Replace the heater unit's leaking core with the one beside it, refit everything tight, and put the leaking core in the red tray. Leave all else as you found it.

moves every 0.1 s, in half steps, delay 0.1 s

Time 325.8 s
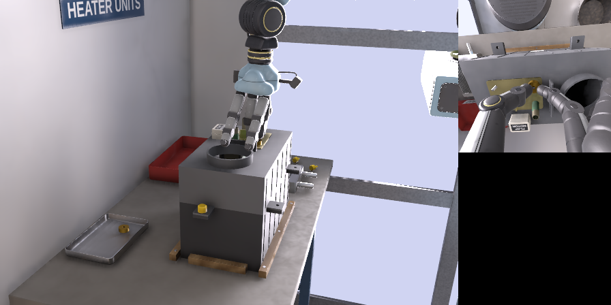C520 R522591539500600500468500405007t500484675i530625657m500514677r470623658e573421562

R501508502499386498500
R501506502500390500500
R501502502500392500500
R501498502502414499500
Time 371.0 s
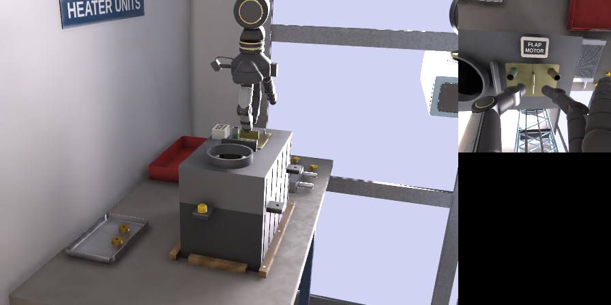C520 R519588553503600507531492595028t500473675i530621660m500523678r470625657e570417532

R500528500t500504499i500502498m500493498r500498502e479516502
R500520500t500502500i500504497m500499500r500499500e486514501
R500510500t500503500i500503497m500496499r500499500e492506501
Rt500499501i500504496m500503501r500501499e498502501
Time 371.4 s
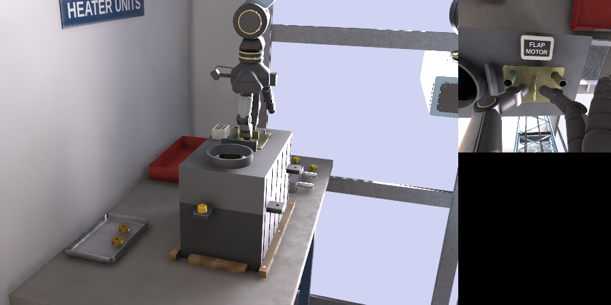C520 R519593553502600507530493595020t500476675i530621660m500519677r470623658e566420532

Rt500500501i500502498r500503497
Rr500503497
Rr500505496
Rt500503500m500497500
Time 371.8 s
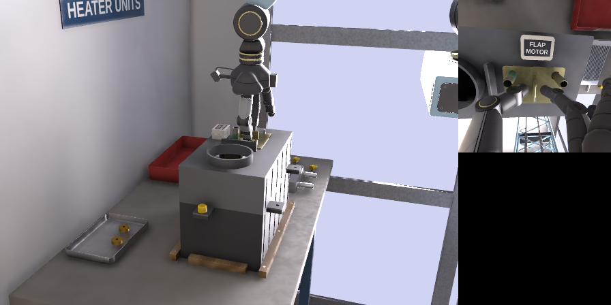C520 R519594553502600507531493595022t500476676i530625657m500521678r470619662e566421532

Rt500506500m500495500
Rr500503497
Rt500505500m500495500
Rt500505500m500495500
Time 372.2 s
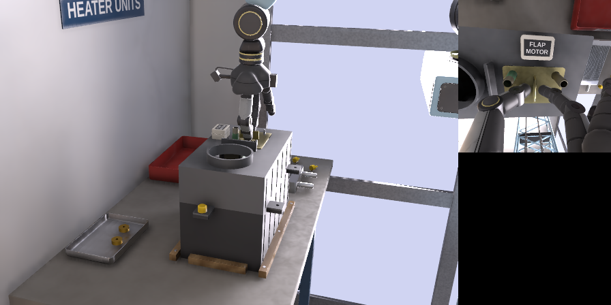C520 R519594553502600507531493595013t500481676i530625657m500517678r470622659e566421532

Rt500505500m500495500
Rt500505500m500495500
Rt500505500m500495500
Rt500505500m500495500
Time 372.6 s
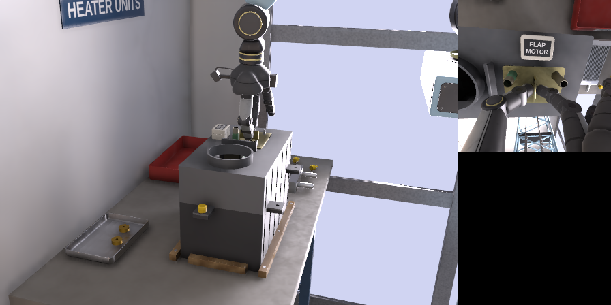C520 R519594553502600507531493595002t500486676i530625657m500512678r470621660e566421532

Rt500504498i500499501m500494497
Rt500510495i500494505m500483492r500500499
Rt500517491i500493506m500474485r500496503
R500492500t500518491i500492506m500473485r500494505
R500476500t500518491i500492506m500472485r500495504
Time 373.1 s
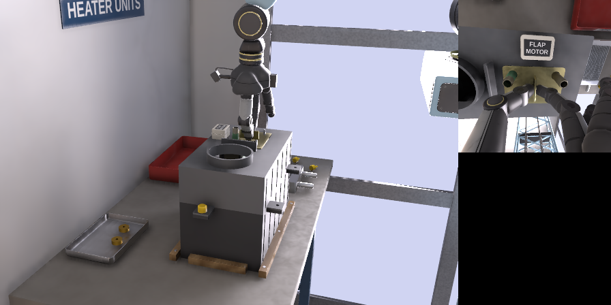C520 R519594553502600507531493595000t500488676i530620661m500510678r470617664e566421532

R500456500i500492506r500496503
R500438500i500492505r500496503
R486430501502490499500i500492505
R461434505502470499500i500492505
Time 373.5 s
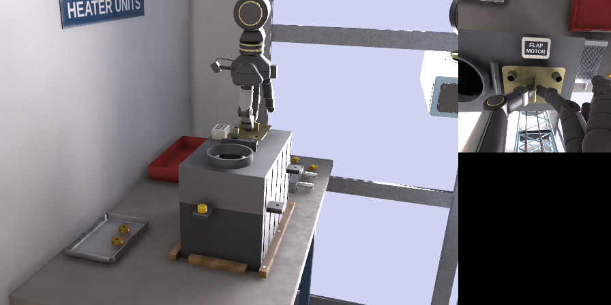C520 R519586553502600507530493595000t500489675i530611668m500509678r470611669e572416531

R428450507500446500500i500492505r500498501
R399468512499426498500i500492505e483514545
R386482515499416498500i500493503e466530554
R379490516500412500500r500497502e459538559
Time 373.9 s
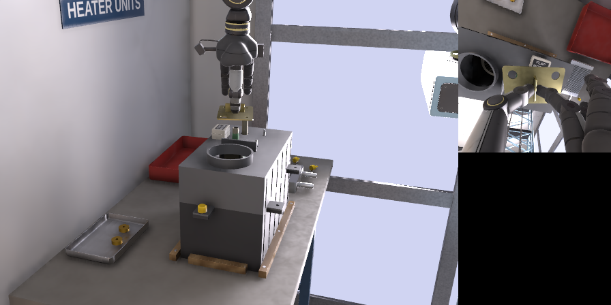C520 R506576554500600507498493600000t500489675i530601674m500509678r470607671e574414535

R380502513501412502500e453546560
R385518513501412502500i500498501r500497502
R393542512500420500500
R407568511498430501500r500500499
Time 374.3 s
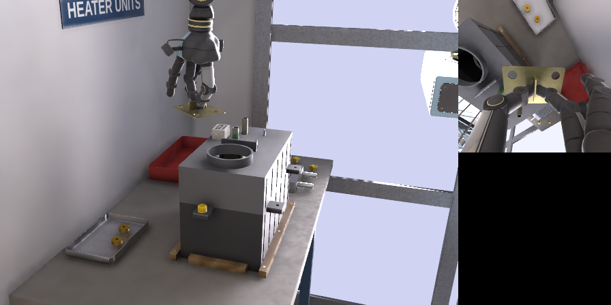C520 R482576557496600506440492580000t500489675i530596675m500509678r470605672e565424547

R424592509498444501500
R442606506499456503500r500499500
R456614502499466503500r500494503
R467618502501474502500
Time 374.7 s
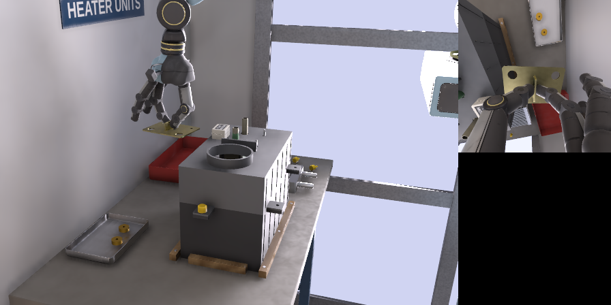C520 R466592559494600503413494548000t500489675i530595676m500509678r470604672e551441557

R475620503501482502500
R481622501499486503500r500496502
R489622500499490503500e456592513
R494624500501492502500e458594508
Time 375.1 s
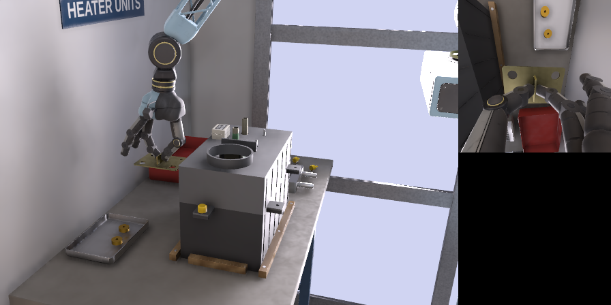C520 R460616559494600502406494534000t500489675i530595676m500509678r470598675e540460560

R495620498501496502500
R497614497
R502596499
R504574500501500502500
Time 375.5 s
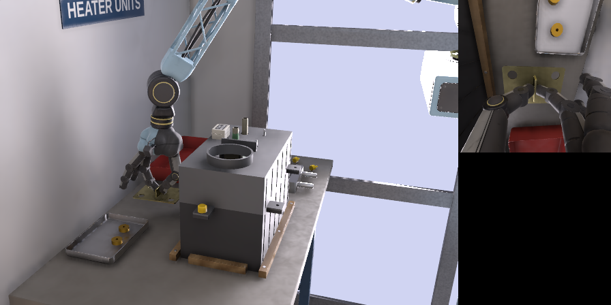C520 R458640559494600502405493530000t500489675i530595676m500509678r470596676e532479561

R502550499
R499536498
R502526499
hold
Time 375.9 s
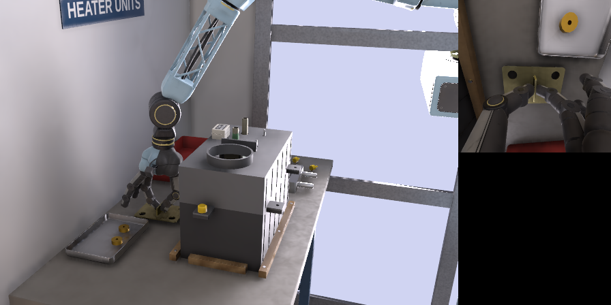C520 R458652559493600502405493530000t500489675i530595676m500509678r470596676e529489561

hold
Rt500513494m500479490r500499500
R500500500t500505498m500492497
Rt500499500m500500501r500501500
Rm500501500r500501500
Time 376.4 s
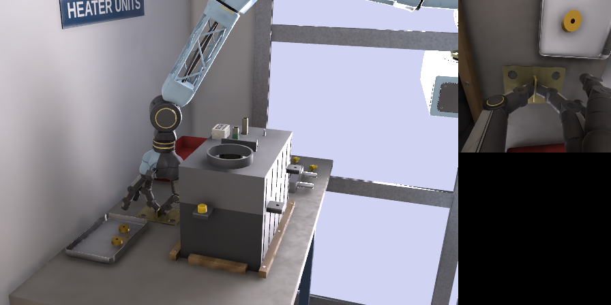C520 R458654559493600502405493530000t500488676i530595676m500511678r470596676e529490560

Rt500499500
Rm500500499
Rt500497499m500502499
R500496500t500492500i500510495m500507500r500509495
R500484500t500487500i500517491m500511500r500516491
R500464500t500487500i500519488m500512500r500517490
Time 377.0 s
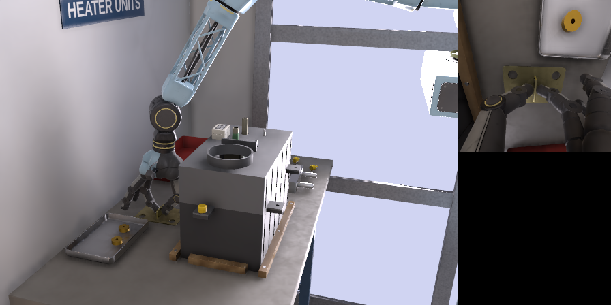C520 R458654559493600502405493530007t500484675i530597675m500514678r470598675e529489560

R500438500t500488500i500516489m500511500r500515489
R500414500t500489500i500514490m500511500r500512491
R503394501t500489500m500511500r500510492
R504384500t500491500i500505495m500508500r500506495
